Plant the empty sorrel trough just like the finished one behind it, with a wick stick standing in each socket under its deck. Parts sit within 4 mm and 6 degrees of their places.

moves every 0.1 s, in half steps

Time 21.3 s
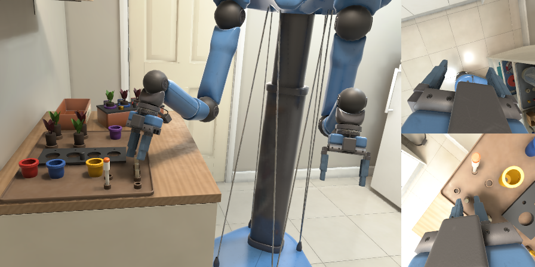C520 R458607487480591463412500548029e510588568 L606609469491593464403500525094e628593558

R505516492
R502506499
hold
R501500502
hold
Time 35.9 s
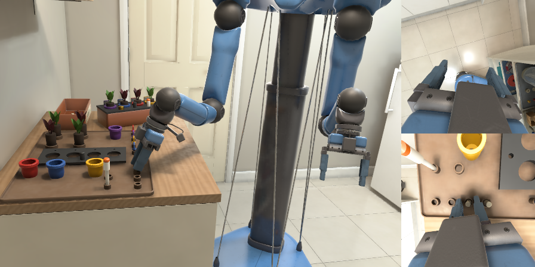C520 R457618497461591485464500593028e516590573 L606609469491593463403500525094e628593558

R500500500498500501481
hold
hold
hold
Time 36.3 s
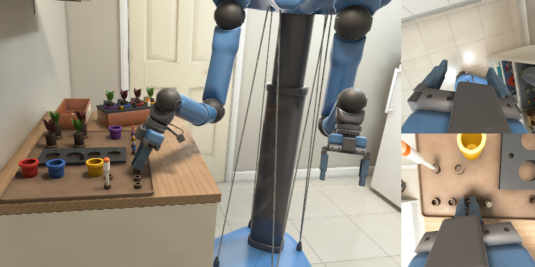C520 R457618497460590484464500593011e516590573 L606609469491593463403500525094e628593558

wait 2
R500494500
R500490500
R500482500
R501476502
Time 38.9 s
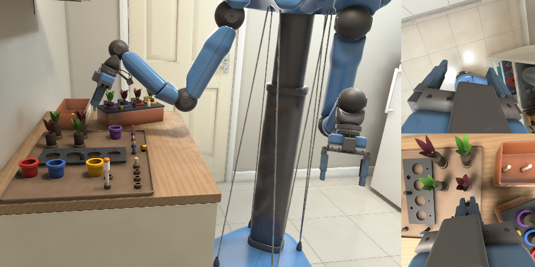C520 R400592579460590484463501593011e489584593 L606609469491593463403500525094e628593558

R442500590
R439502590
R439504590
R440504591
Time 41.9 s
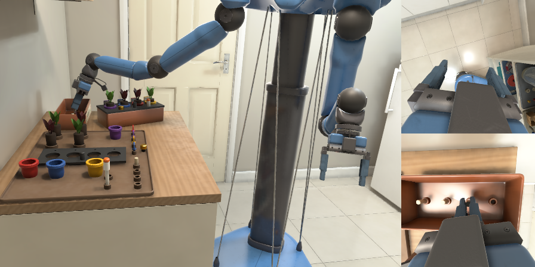C520 R361613636461591484463500593011e460558619 L606609469491593463403500525094e628593558

R500510500
R500510500
R500508500
R500508500
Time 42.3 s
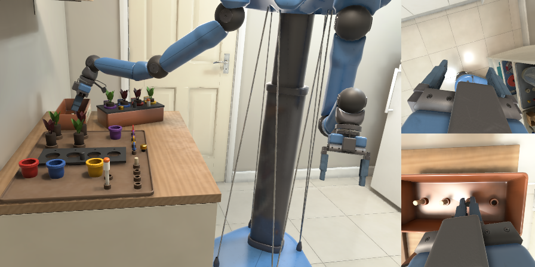C520 R361615636461591484463500593011e460557619 L606609469491593463403500525094e628593558

R502508499
R500510500
R500510500
R500506500
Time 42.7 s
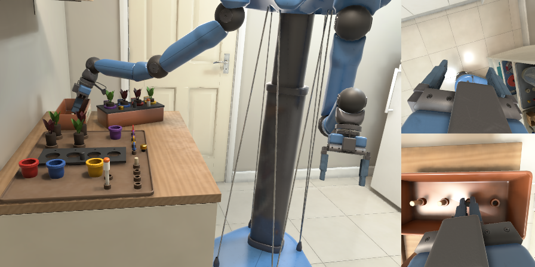C520 R361617636461591484463500593011e460557619 L606609469491593463403500525094e628593558

hold
hold
R500498500500500500517
hold
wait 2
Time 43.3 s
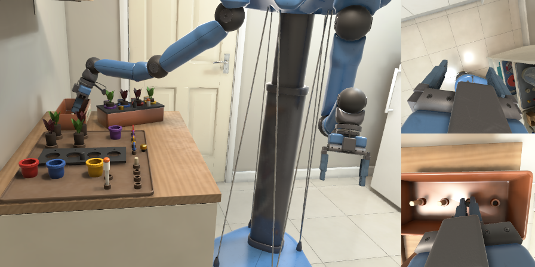C520 R361617636461591484463500593017e459557619 L606609469491593463403500525094e628593558

hold
hold
hold
R503496501
R503488501
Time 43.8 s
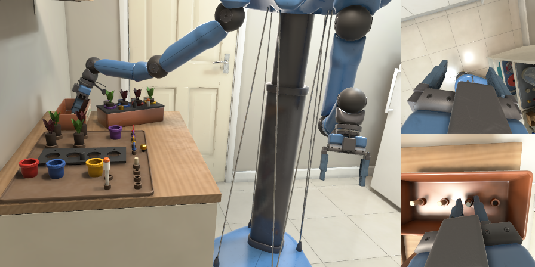C520 R361617635461591484463500593028e460557619 L606609469491593463403500525094e628593558

R500478500
R500468500
R503452494
R511438484500498500500
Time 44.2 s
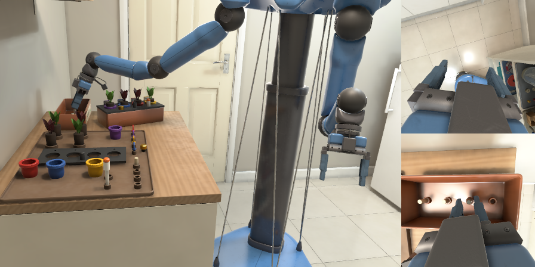C520 R362610635461591484463500593028e460558619 L606609469491593463403500525094e628593558

R525432467500496500500
R540436446498496501500
R550448428498494501500
R557462420499494498500
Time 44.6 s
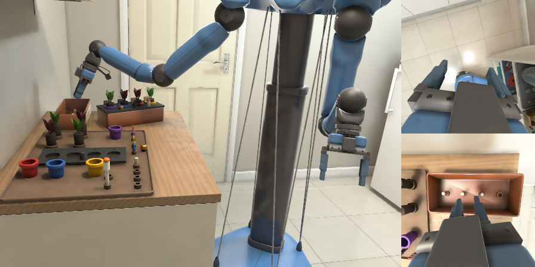C520 R368597627460590483461500592028e466567613 L606609469491593463403500525094e628593558

R559476416499494498500
R560484413500494500500
R562490412500492500500
R562492412499492498500
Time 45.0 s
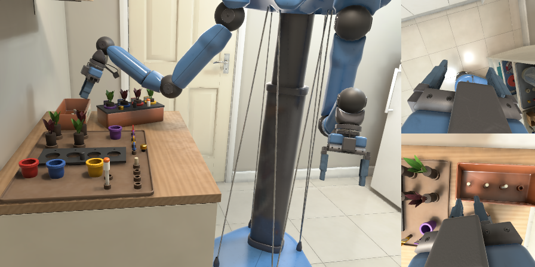C520 R383592606461590481456500590028e475576605 L606609469491593463403500525094e628593558

R562496412499492498500
R562498412499492498500
R562500412500492500500
R562502412500492500500
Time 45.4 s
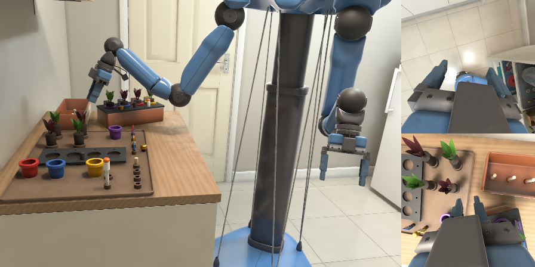C520 R397591587463590479451500587028e485583597 L606609469491593463403500525094e628593558

R562504412500492500500
R562506412498492501500
R562508412497492499500
R560508413499492498500
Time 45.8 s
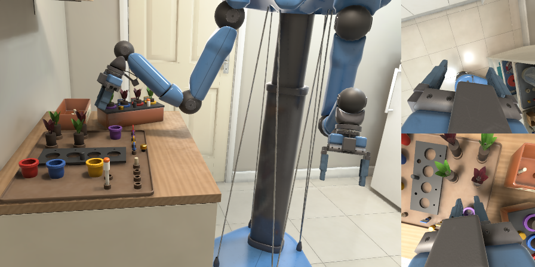C520 R411592568463590477446500584028e496587591 L606609469491593463403500525094e628593558

R560508413499492498500
R561510415500492500500
R561512415500494500500
R561514415499494498500
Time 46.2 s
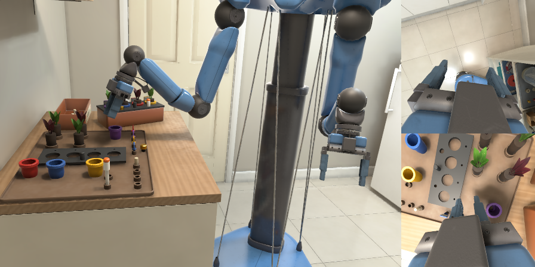C520 R423594551465590476442499582028e505590586 L606609469491593463403500525094e628593558

R561516415499492498500
R561516415500492500500
R561518415500494500500
R559518416499494498500
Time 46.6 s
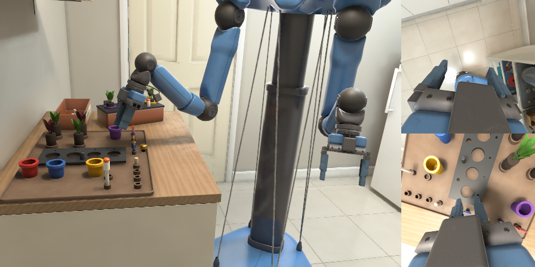C520 R438598530466590474438499579028e511591583 L606609469491593463403500525094e628593558

R558518417499494498500
R559520419498494501500
R552526430498494501500
R539530444
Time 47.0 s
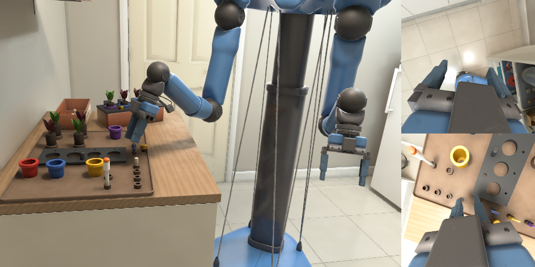C520 R451603513467590472435499576028e515591581 L606609469491593463403500525094e628593558

R524528465499498498500
R511522484
R504514495
hold
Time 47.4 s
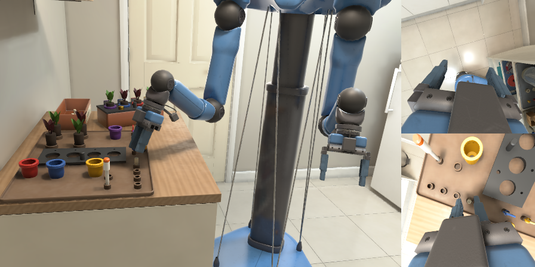C520 R455608508468591472434500575028e517592581 L606609469491593463403500525094e628593558

hold
R500500500
hold
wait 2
R500510500
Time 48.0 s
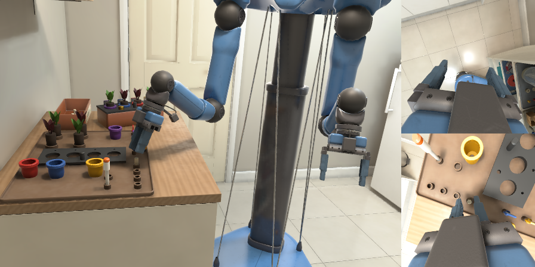C520 R455608508468590472434500575028e517592581 L606609469491593463403500525094e628593558

R500522500500498500500
R501534502
R501540502
R500532500
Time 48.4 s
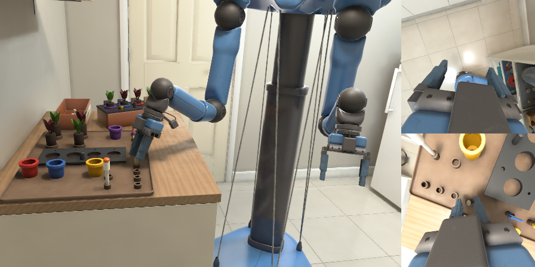C520 R455615508468591472434500575028e519592583 L606609469491593463403500525094e628593558

R500520500
R500510500
hold
hold
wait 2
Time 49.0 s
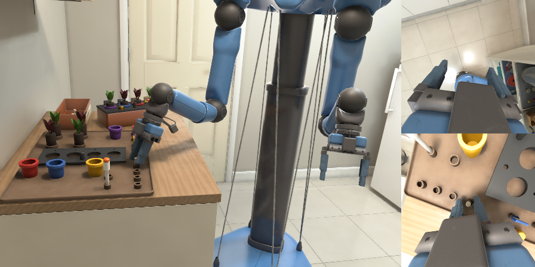C520 R455618508468590472434500575028e519592584 L606609469491593463403500525094e628593558

R500498500500500500481
hold
R500500500
hold
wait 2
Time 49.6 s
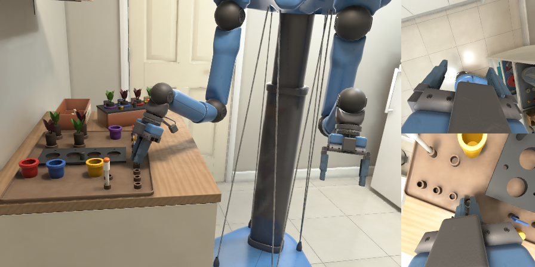C520 R455618508468590472434500575012e519592584 L606609469491593463403500525094e628593558

hold
hold
R501496502
R501490502
R500482500
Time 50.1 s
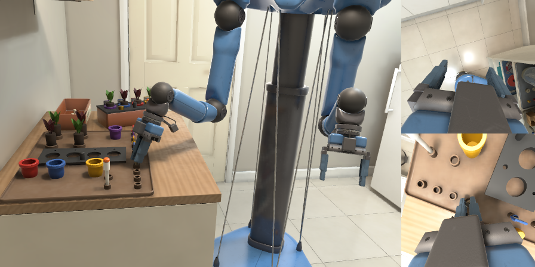C520 R455617508468590472434500575011e519592584 L606609469491593463403500525094e628593558

R499476498
R493470509
R483460526502504499500
R469460546502508499500
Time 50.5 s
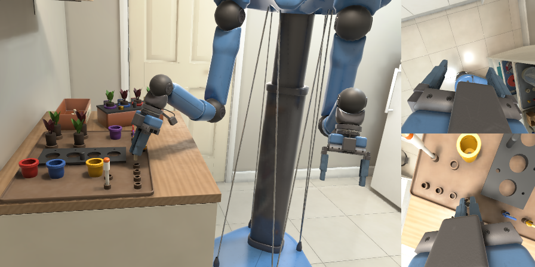C520 R453611511468591472434500575011e518592582 L606609469491593464403500525094e628593558

R455470569500510500500
R445480584500510500500
R442486590500512500500
R441488588501514502500
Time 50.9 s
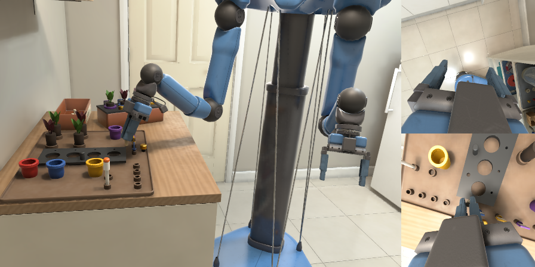C520 R443606525467591474439500580011e516592585 L606609469491593464403500525094e628593558

R441490588501514502500
R441488588500516500500
R440488591500516500500
R441488588503516501500
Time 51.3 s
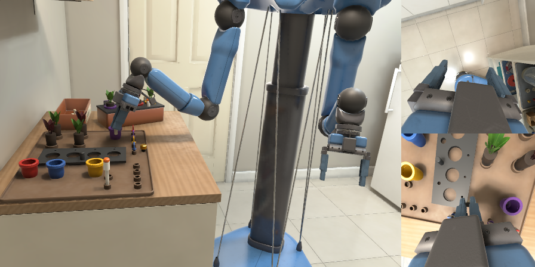C520 R428603547464591478450501587011e512592588 L606609469491593464403500525094e628593558

R441488588503518501500
R442488590500518500500
R442488590500518500500
R441488588501518502500
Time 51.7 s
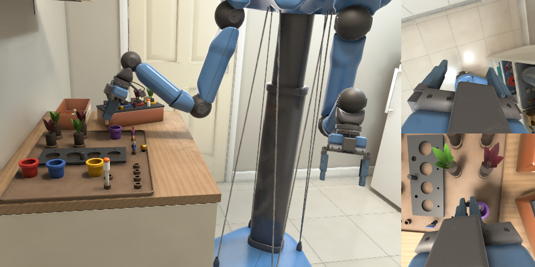C520 R415600567461591483462501592011e504590590 L606609469491593464403500525094e628593558

R441488588501518502500
R442488590503518501500
R442488590502518499500
R442488590500518500500
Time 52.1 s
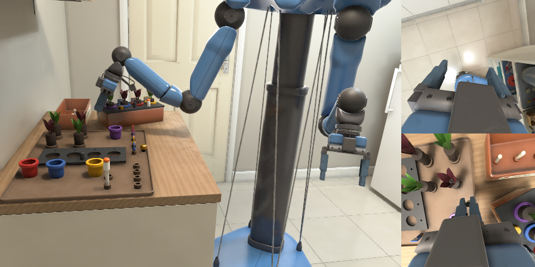C520 R402598586460591489475500597011e493587594 L606609469491593463403500525094e628593558

R442488590501518502500
R442488590501518502500
R442488590500518500500
R442488590500516500500
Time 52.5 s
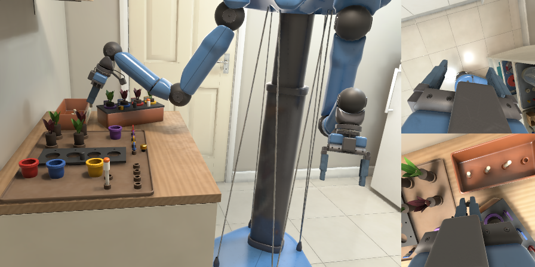C520 R388596606458591495488500599011e482581601 L606609469491593463403500525094e628593558

R443488587501516502500
R443490587501516502500
R442494590503516501500
R442498590502516499500
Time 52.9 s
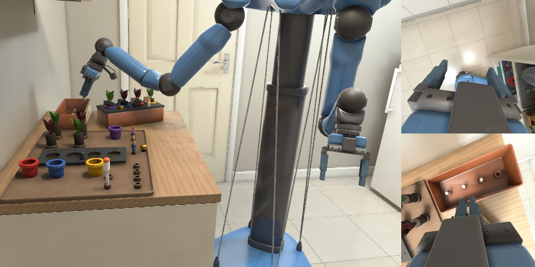C520 R377594624458591499498500600011e471572609 L606609469491593463403500525094e628593558

R441504588500514500500
R444514586501512502500
R447526583501512502500
R455538566501510502500
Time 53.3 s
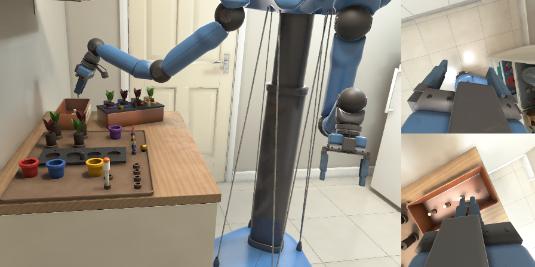C520 R363597645459591504510500600011e461560618 L606609469491593463403500525094e628593558

R470546543501508502500
R484546524501506502500
R492534510
R497518502
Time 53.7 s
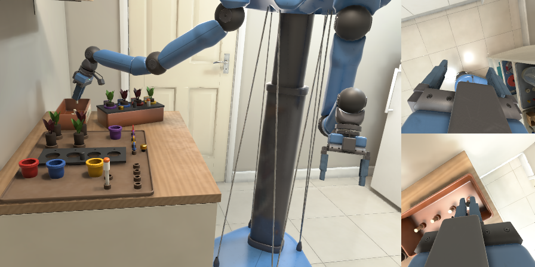C520 R358606652458591506514500599011e458554621 L606609469491593463403500525094e628593558

R499506498
hold
hold
hold
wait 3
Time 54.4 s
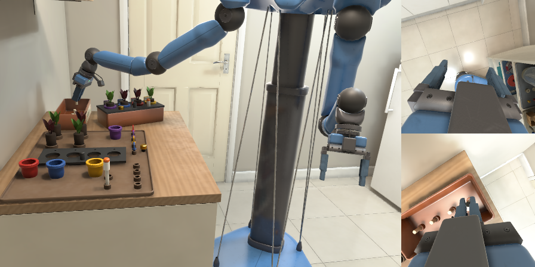C520 R358607652458591506514500599011e458554621 L606609469491593463403500525094e628593558

R501502502
R503506501
R502510499
R500512500
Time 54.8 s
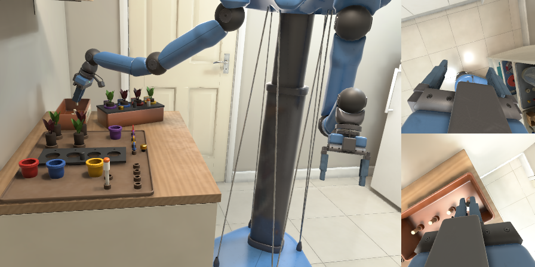C520 R358609652458590506514500599011e458554621 L606609469491593463403500525094e628593558

R500510500
R500510500
R500510500
R500510500
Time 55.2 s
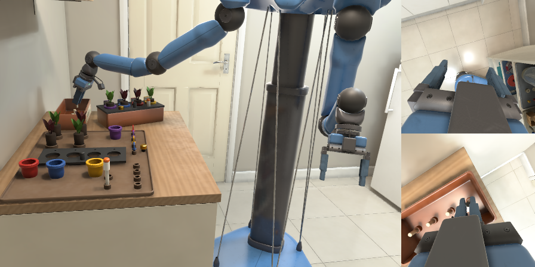C520 R358611652458591506514500599011e458554621 L606609469491593463403500525094e628593558

R500510500
R500510500
R500510500
R502512499
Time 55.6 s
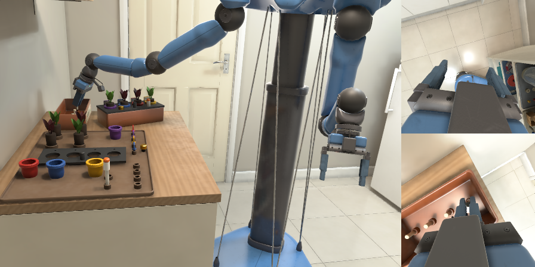C520 R358613652458591506514500599011e458554621 L606609469491593463403500525094e628593558

R502510499
R500508500
R500508500
R501508502
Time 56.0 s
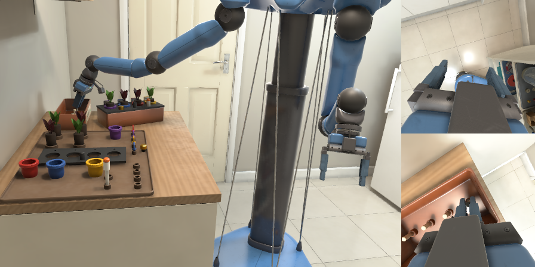C520 R358616652458590507514500599011e457553621 L606609469491593463403500525094e628593558

R501510502
R500510500
hold
hold
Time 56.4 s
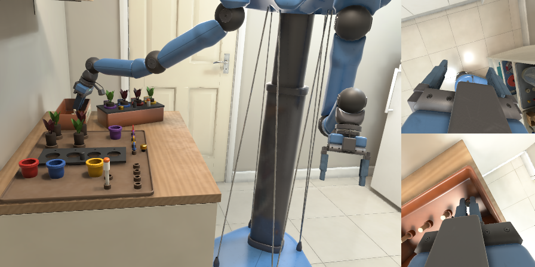C520 R358618652458591506514500599011e457553621 L606609469491593463403500525094e628593558

hold
R500500500500502500512
hold
hold
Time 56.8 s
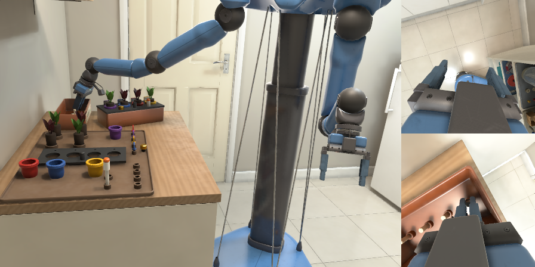C520 R358618652458591507515500599011e457553621 L606609469491593463403500525094e628593558

hold
hold
hold
R501496502
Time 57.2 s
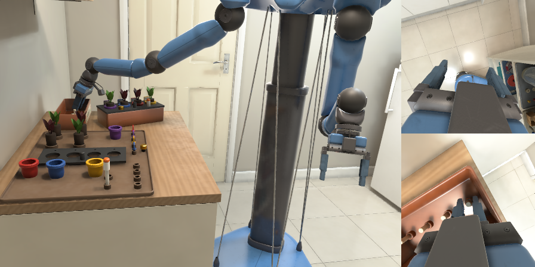C520 R358618652458591507515500599023e457553621 L606609469491593463403500525094e628593558

R500488500
R502478499
R502470499
R503458494500496500500
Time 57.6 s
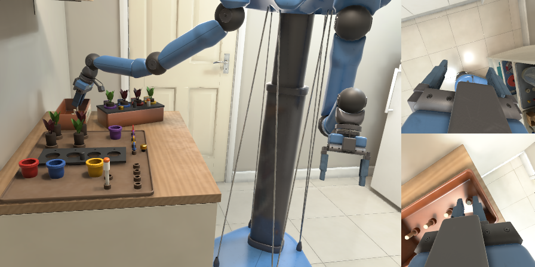C520 R358612652458590507515500599023e458554621 L606609469491593463403500525094e628593558

R507442480499492498500
R515438454499490498500
R524444430499488498500
R530452413501484497500
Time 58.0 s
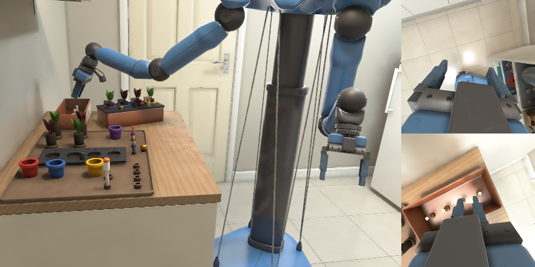C520 R361601643458591503508500600023e461560617 L606609469491593463403500525094e628593558

R532462404501482497500
R533472399499482498500
R533476399498480497500
R533478399500480496500
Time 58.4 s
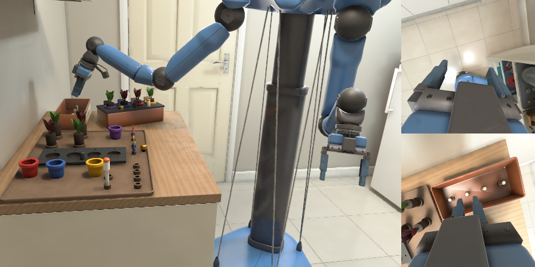C520 R370593619460592497492499600023e466568608 L606609469491593463403500525094e628593558

R533480399500478496500
R535482398498478497500
R535482398499476498500
R535486398501476497500
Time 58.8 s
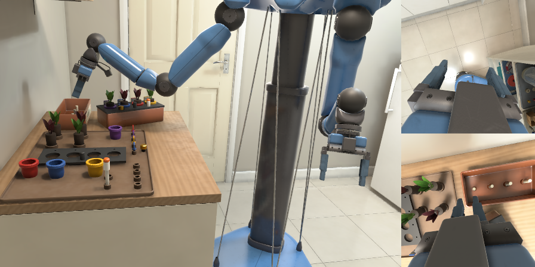C520 R377589600462592492477500597023e470572600 L606609469491593463403500525094e628593558

R536488400500476496500
R536488400500476496500
R535490398501476497500
R535492398501478497500
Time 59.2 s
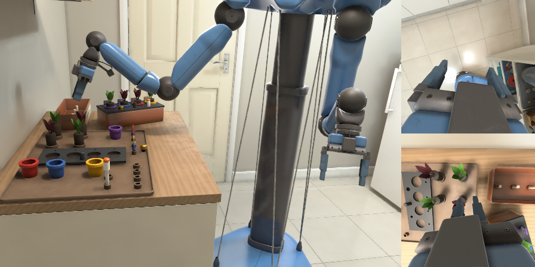C520 R386587575467593485458499591023e472574591 L606609469491593463403500525094e628593558

R536494400499478498500
R536496400500476500500
R536498400500476500500
R536498400500478500500
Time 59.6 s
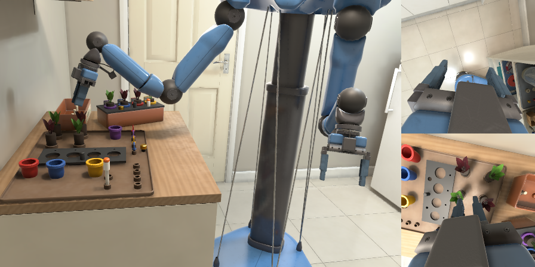C520 R394586553470593480443499582023e475575582 L606609469491593463403500525094e628593558

R536502400500480500500
R536506400501480497500
R534510401501480495500
R533516403501482495500
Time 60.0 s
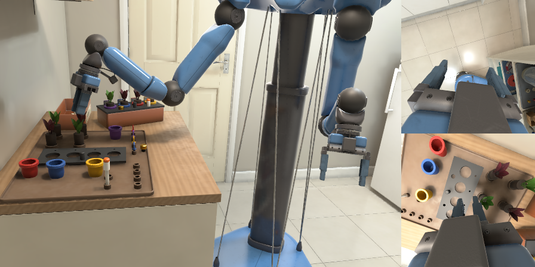C520 R402588531476594477431500573023e478575573 L606609469491593463403500525094e628593558

R534526405502482496500
R532540416502484496500
R526554431501486497500
R517562455500490500500
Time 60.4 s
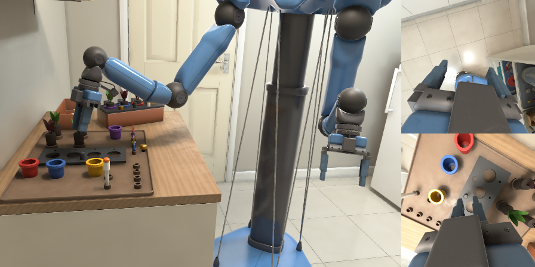C520 R408596515480595477424500565023e481575566 L606609469491593464403500525094e628593558

R508562479500494500500
R502552496
R501536502498498501500
R500518500
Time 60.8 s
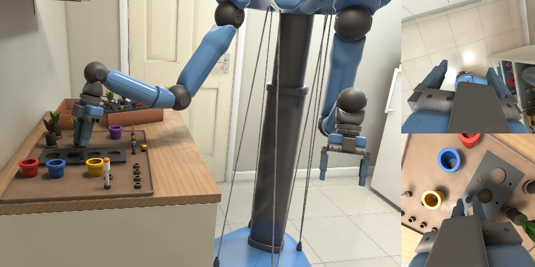C520 R409607512481595476422500563023e484577567 L606609469491593463403500525094e628593558

R500506500
hold
hold
hold
hold
